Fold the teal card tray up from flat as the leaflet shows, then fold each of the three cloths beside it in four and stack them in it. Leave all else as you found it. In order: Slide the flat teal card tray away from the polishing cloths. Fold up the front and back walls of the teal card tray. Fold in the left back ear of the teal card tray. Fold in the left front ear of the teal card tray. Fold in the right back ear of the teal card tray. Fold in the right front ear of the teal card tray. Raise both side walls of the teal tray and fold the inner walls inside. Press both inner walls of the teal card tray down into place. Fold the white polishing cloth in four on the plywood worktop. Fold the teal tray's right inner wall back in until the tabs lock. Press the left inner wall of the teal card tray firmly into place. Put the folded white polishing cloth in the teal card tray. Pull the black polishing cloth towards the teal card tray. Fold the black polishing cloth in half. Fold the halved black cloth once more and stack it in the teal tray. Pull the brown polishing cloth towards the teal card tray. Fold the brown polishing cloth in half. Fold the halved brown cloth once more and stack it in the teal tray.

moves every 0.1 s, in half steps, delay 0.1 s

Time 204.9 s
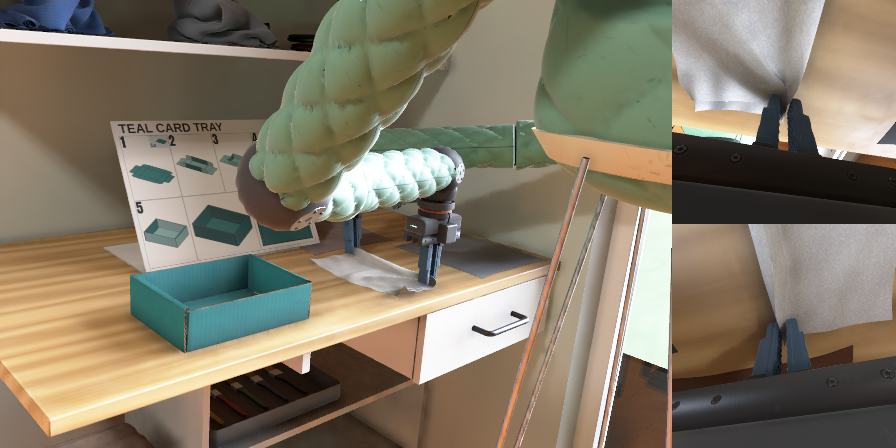C515 R517604591511599488426500433024e630526557 L553605551500600500575500566023e490538441

Le503492511
hold
hold
hold
R508488502 L505490503
R512478507 L511480508
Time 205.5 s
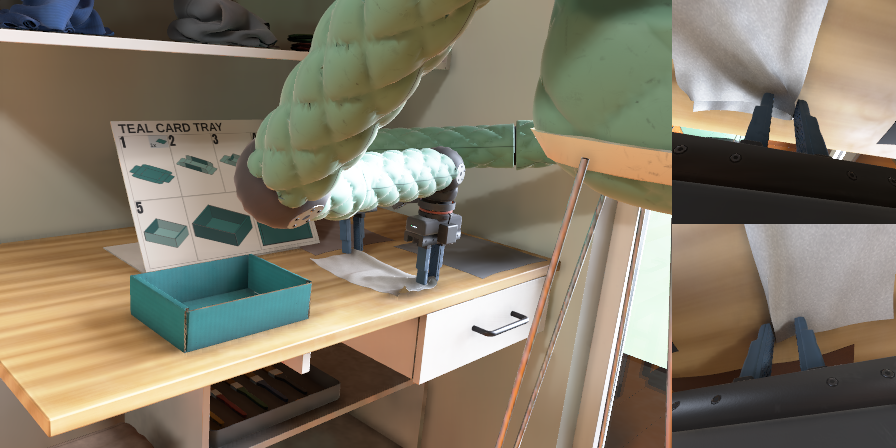C515 R517604591511599488425500433024e630526557 L553604551500600501575500566023e489537442

R513464509 L511466508
R511452506500502500500 L509456505
R508450502502508501500 L504452500500506500500
R507454499502514501504 L500456496500512500505
R509466496502524501500 L493466492500520500500
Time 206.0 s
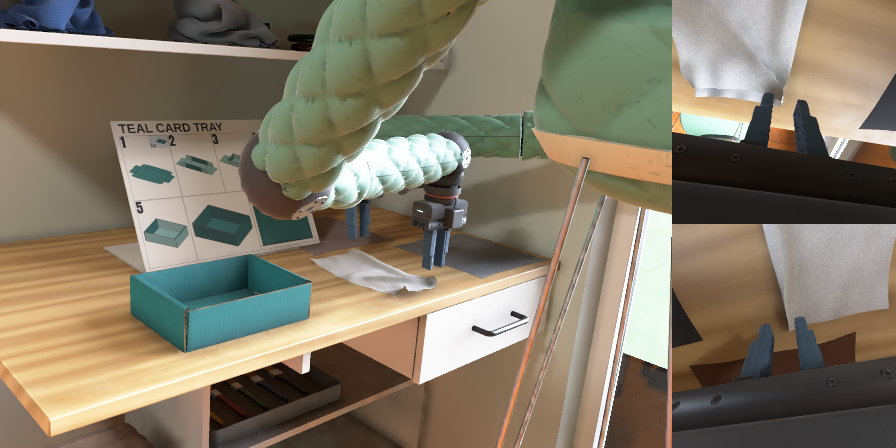C515 R520595593510599489424500435024e634523560 L555596553500600500576500565023e489535444

R513476493502530501507 L489476487502528501507
R521482491502532501500e516512491 L486484483502532501500e475480505
R524482490502532501503 L483486482502530501503e472480501
R526486485502534501500 L480486478502530501500e472482496
R527488483504532502503 L479490475500530500503e473486492
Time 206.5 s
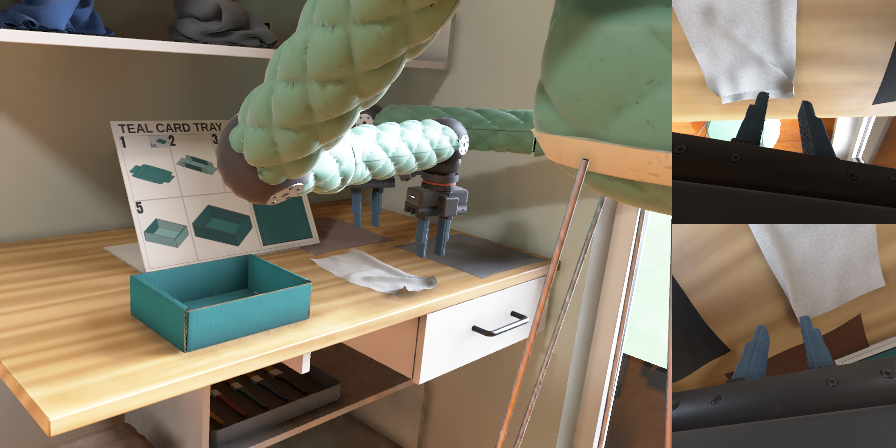C515 R524589592506599488410500457034e641523559 L552590550499600502589500545033e482531444

R529492479504532502500 L478492477502532501500e473486492
R529492479503532499503 L478492477502532501503e473486492
R528494479503532499500 L480494478500532500500e476486494
R526496478502532501500 L481496481500530500500e480486496
R526496478502534501500 L482496483502530501500e480484496
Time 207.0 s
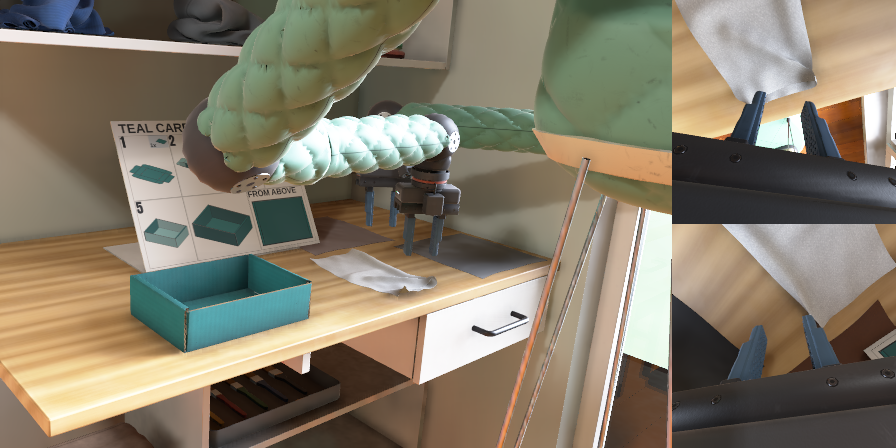C515 R531588588502599490401500486040e651523556 L546589545500600503598500517039e473527440

R524496477502534501504 L488496484503532499503
R523498474501532498500 L488498484501532498500
R523496474501532498500 L487498486500532500500
R524498472503532499500 L487496486502530501500
R527498471502532501503 L490496485503530499500
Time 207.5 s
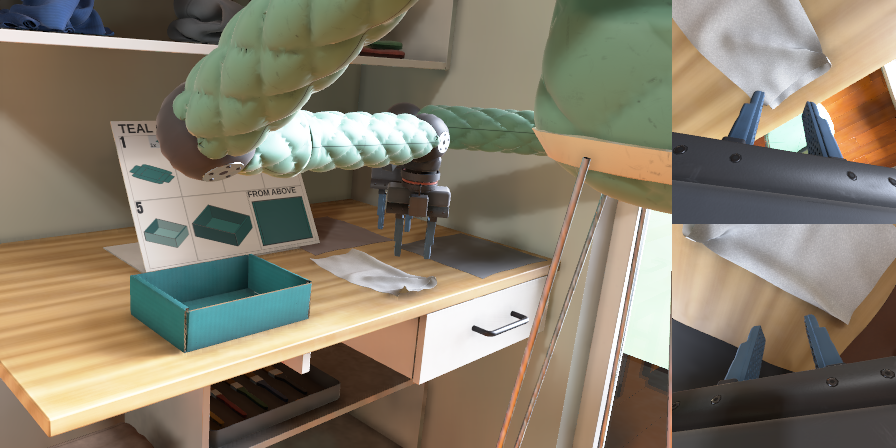C515 R538588582499600491401500516044e660523553 L542589541501600504599500488042e466523438

R529498468502534501500 L490498485501532498500
R528496465501532498500 L489498487500532500504
R528496465501532498500 L490498490500530500500
R531498464503532499503 L490498490501530498505e488482505
R533498456502532501500 L491498488503530499500
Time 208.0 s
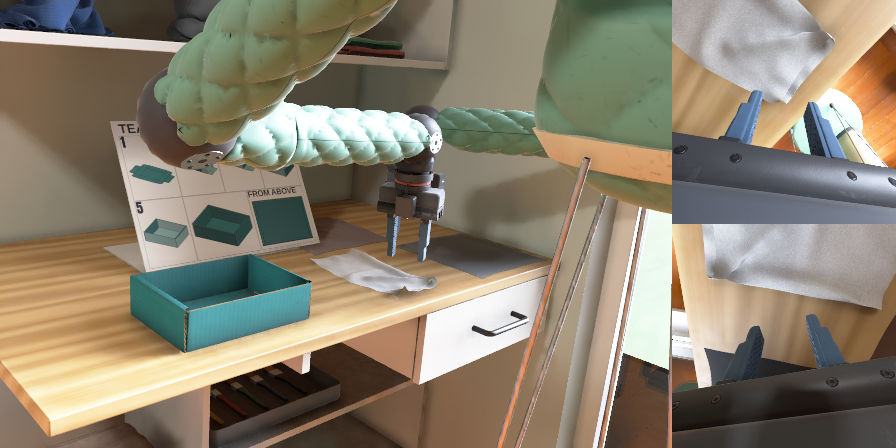C515 R545588574497600493411500545047e670523549 L539589539502600505592500461046e461520436

R530498448500530500500 L491498488502532501500
R527502446500528500500 L492498489500532500500
R523504444500524500500 L491498491501530498500
R520504447500520500500 L493498492503526499503
R516502454500516500500e510516481 L495498493502524501500
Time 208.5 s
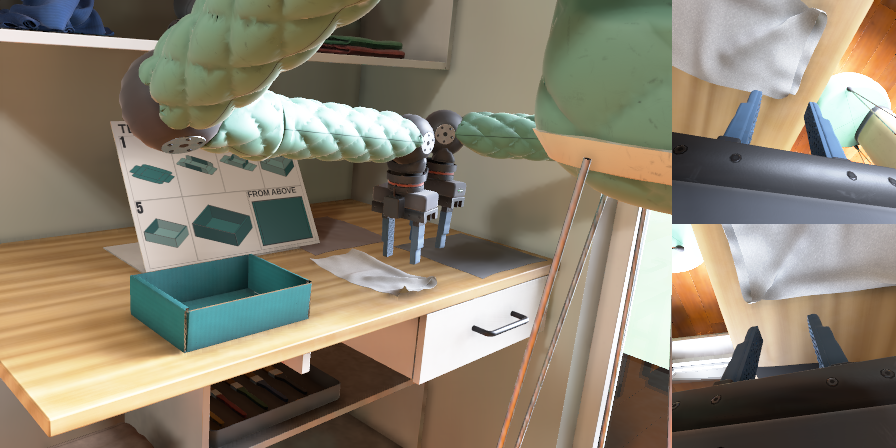C515 R553589561495600495426499567050e680523544 L537589537505600505577500436047e457516435

R510500465500512500500 L497498494500518500500
R508500473498508499500 L496498495500512500500
R506498485 L497498496500506500500
R503498495500502500500
hold
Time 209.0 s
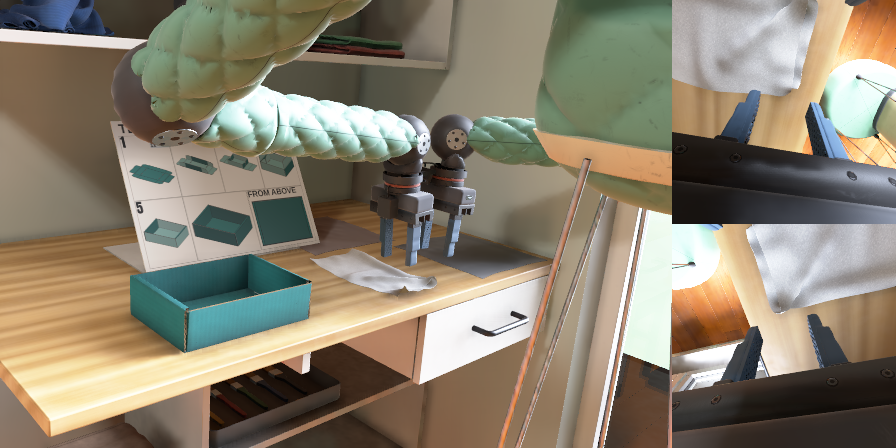C515 R555590553495600495433500574050e683524541 L536590536505600505567500425050e455514435

hold
hold
Re490528481
Re489552462
R500498496e486564449
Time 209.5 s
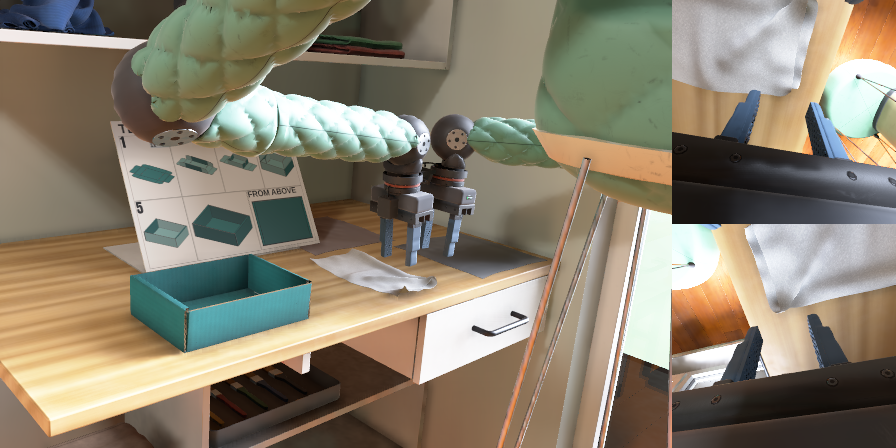C515 R555590553495600495434500575050e683526539 L536590536505600505567500425050e455514435

Re483566448
Re479564446
Re476564444
Re471562444
Re470562443
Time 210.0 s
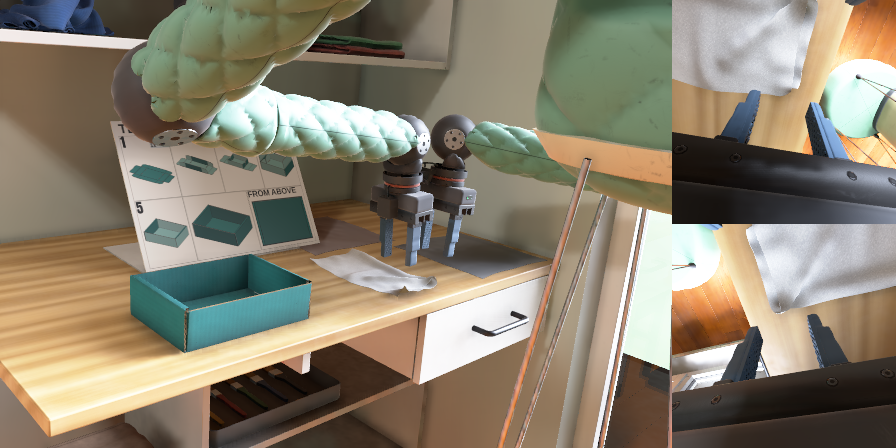C515 R555590553494600495434500575050e681542525 L536590536505600505567500426050e455514435

Re467558443
Re462556443
Re460554444
Re455552444
Re453548443
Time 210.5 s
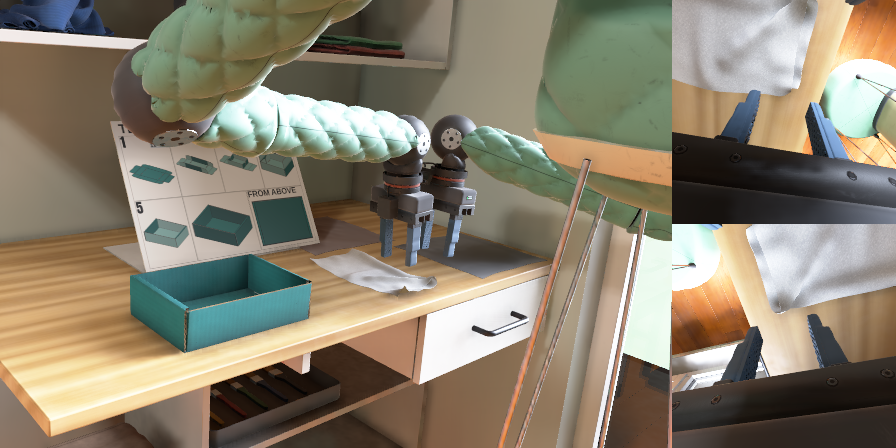C515 R555590553494600495434500575050e673557509 L536590536505600505567500426050e455514435

Re458540452
hold
hold
hold
R500504496 L504502500502500501497
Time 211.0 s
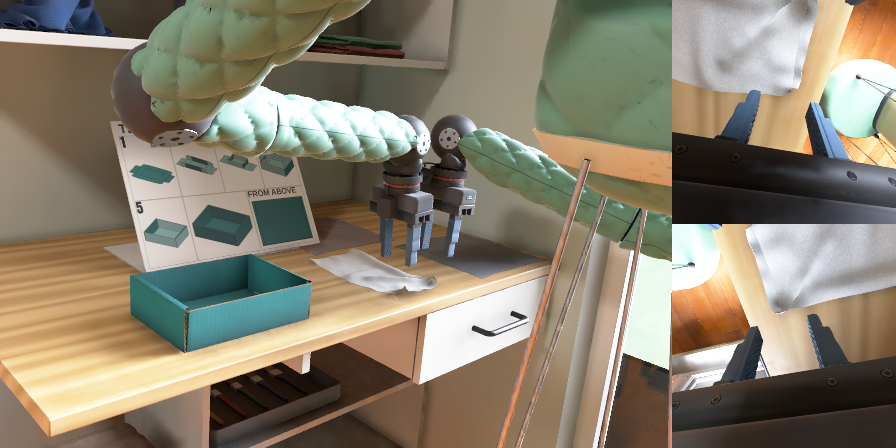C515 R555590553494600495434500575050e667564499 L536590536505600505567500426050e455514435

R499510493501500503495e506492510 L507510499502500501495
R498518492499498506500e511494506 L510516499501500503500
R495522493498498508496 L512522499503500504497
R495528493497498510500 L511528501503500504500
R497528494497498510500 L506530501503498504500
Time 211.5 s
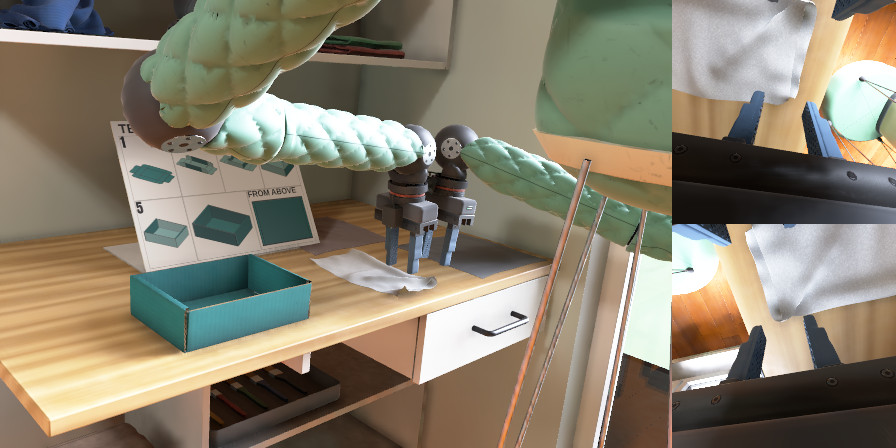C515 R554595552490599494433498574042e670564498 L538594536503600506567502425042e458516436

R498530495 L503532499
R500532496500500504500 L502534496501500503500
R499528497 L499528497
R499524497 L501524498e512506507
R499516497 L501518498
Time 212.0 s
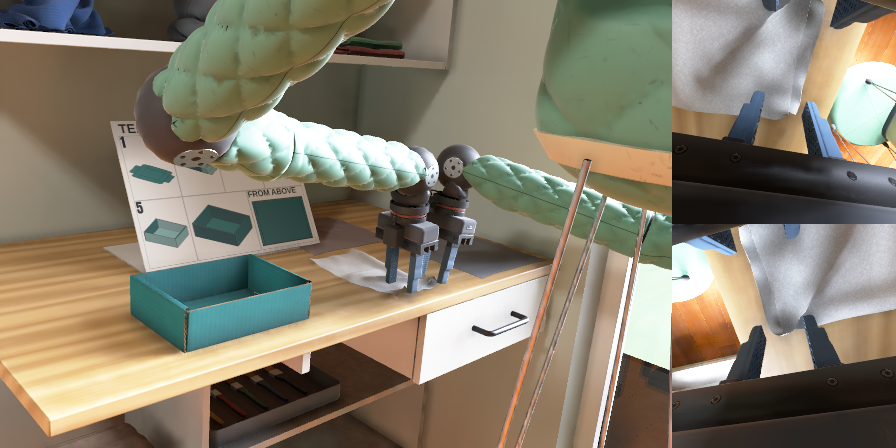C515 R554603552486599493433496574042e671564494 L538603537501600507567504426042e461520436

R501510498 L501512498
R501504498
hold
hold
R501500498500500500494 L499500497502500501494
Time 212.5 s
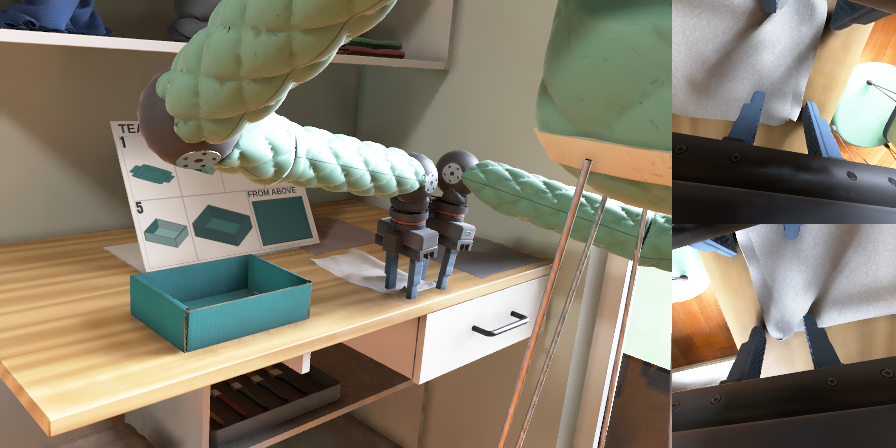C515 R554605552486599493433496574042e671565494 L538606537501600507567504426042e462520437

R500500500500500500488 L498500499502500501488
R496500503 L497500501
R494500506502500501490 L495500504502500501482
R492498507504500502490 L493500505
R492498507 L493498505
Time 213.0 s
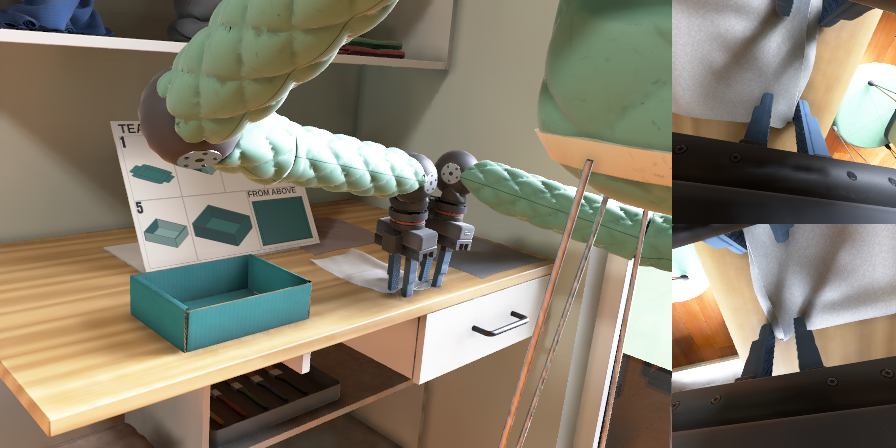C515 R553606552486599493432496574021e670565495 L538606537501600507567505426025e462520437

R495498504e487504500 L494498503502500501497
hold
hold
R498498499502500501503
hold
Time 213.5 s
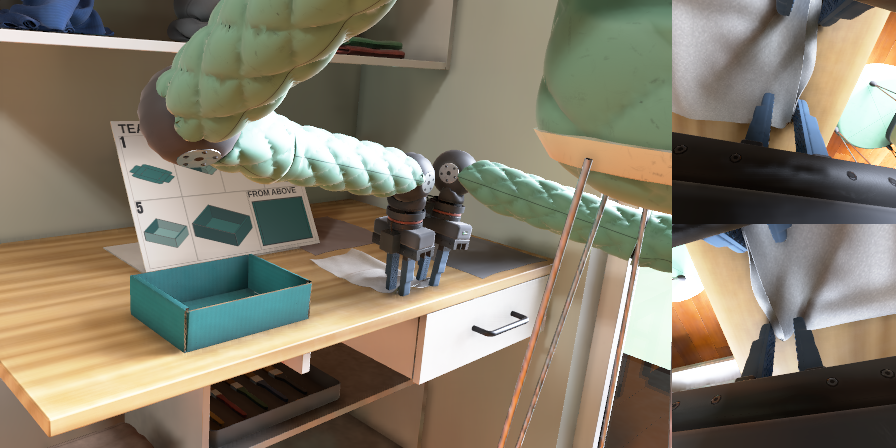C515 R553606553486599493433495574025e669565494 L537606538501600508567505426022e462520437

R501500498502500501497
hold
R499498497500500500490
hold
R498498499502500501509
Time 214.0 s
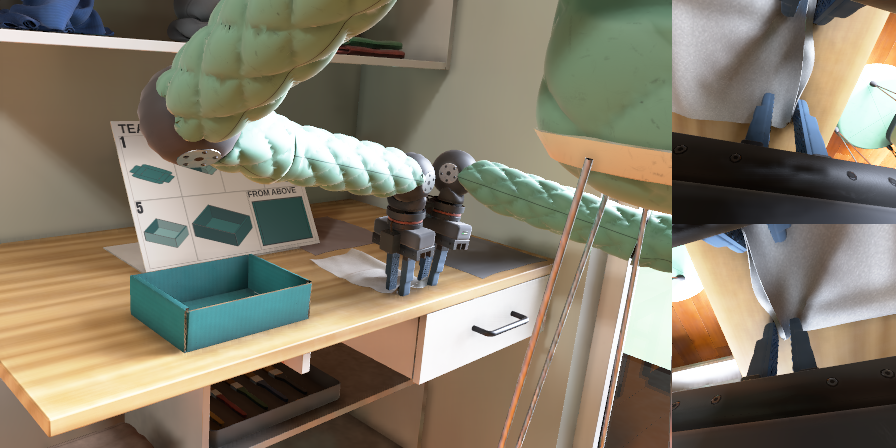C515 R553606553486599493432495574014e669565494 L537606538500600508567505426022e462520437

R501498498
hold
hold
R501500498500500500493 L498498499502500501493
R500498500500500500490 L497498501502500501490
R497498501 L496498503
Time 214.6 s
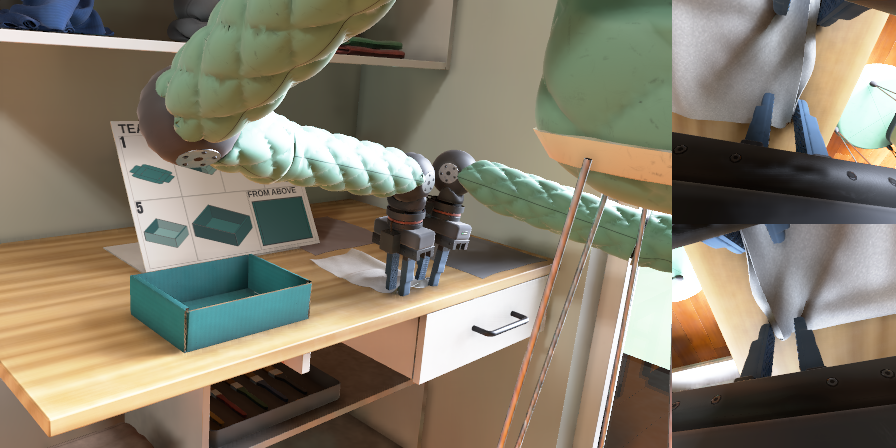C515 R552605553485599494432494574023e669565494 L537606538500600508567506426023e462520437

R496498503501500503493 L496498503500500500493
R495498504501500503493 L496498503
R496498503502500501495 L494500503502500501500
R495498502
R497498501 L495500502
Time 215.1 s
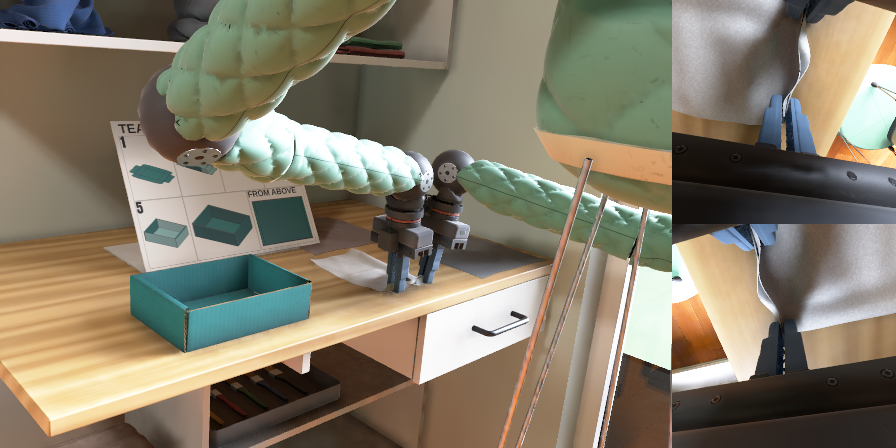C515 R551606555485599495433493574004e669565495 L536605540500600509567507426007e462520437

hold
hold
R499498497
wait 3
R501492498 L499494497
R500484500 L499488497
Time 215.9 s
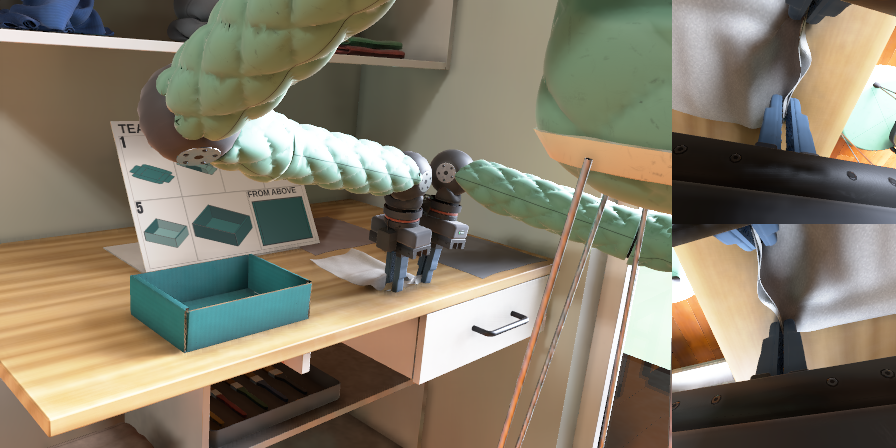C515 R551606555485599495433493574003e668565495 L535605540500600509567507426007e462519437

R497476501 L498480499500500500490
R497472501 L497472501
R497468501 L496466503
R496466503 L496466503
R494468503e482502513 L495470504
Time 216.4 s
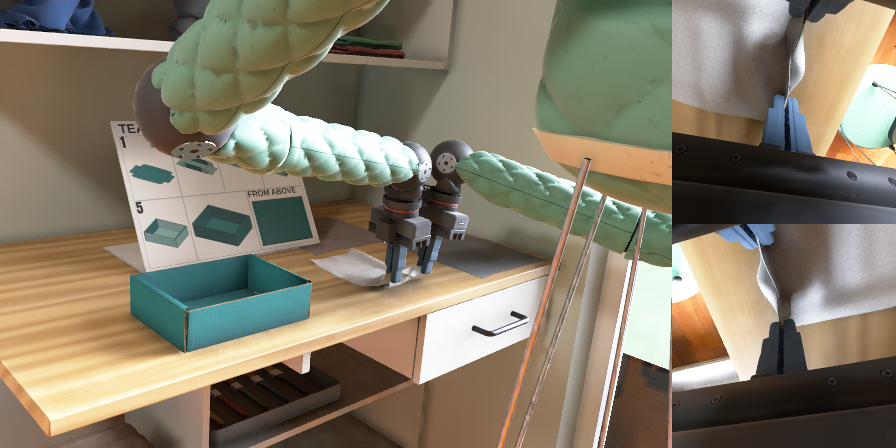C515 R550600556485599495433493574003e668564497 L535600541500600509567507426002e460517438

R494474503 L494474503
R495480502 L495480502
R497484501 L497484501
R498490499
L500494500
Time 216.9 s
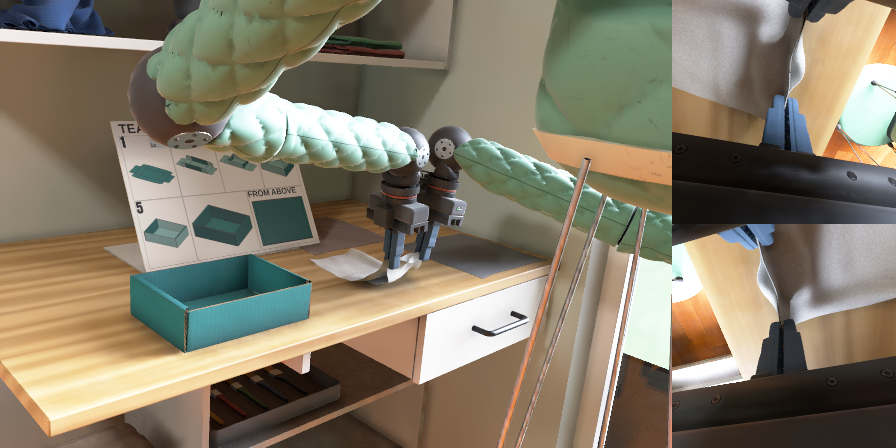C515 R549595557484599495433493574003e666564499 L533595542500600509567507426002e459515438

hold
hold
R498484499 L498484499
R495470502 L495468502
R492454507498500499500 L491452504498500499500e493474512
